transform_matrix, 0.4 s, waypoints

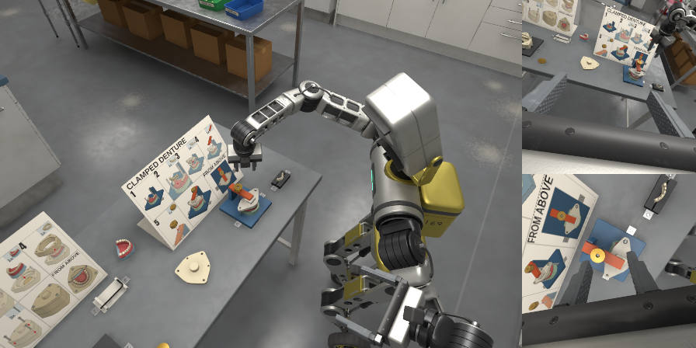R 519 -75 211, 6 -20 -98, -97 -25 -1, 48. L 180 384 388, 83 -42 -37, -42 -90 10, 110. Base. Camera 326 665 1087, 12 -63 -77, -98 -17 -1
right matrix: 0.245 -0.968 0.061 0.519 -0.946 -0.252 -0.205 -0.075 0.214 -0.008 -0.977 0.211; gripper: 0.048
left matrix: 0.381 -0.416 0.826 0.180 -0.073 -0.904 -0.421 0.384 0.922 0.100 -0.375 0.388; gripper: 0.110
base: 0.000 0.000 0.000

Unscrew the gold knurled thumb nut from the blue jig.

right matrix: -0.309 -0.951 0.003 0.548 -0.951 0.309 -0.011 -0.068 0.009 -0.007 -1.000 0.159
left matrix: 0.381 -0.416 0.826 0.180 -0.073 -0.904 -0.422 0.384 0.922 0.100 -0.374 0.388
